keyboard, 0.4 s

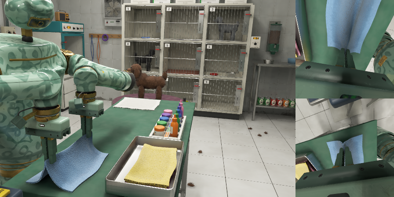R -265 346 670, 1 100 0, -96 1 28, 5. L -206 347 863, -1 100 -1, -96 0 27, 5. Base. Camera 430, 1 24 97, 100 -3 0

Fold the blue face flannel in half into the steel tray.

R> a1 r43 q1 x5 L> r44 x5
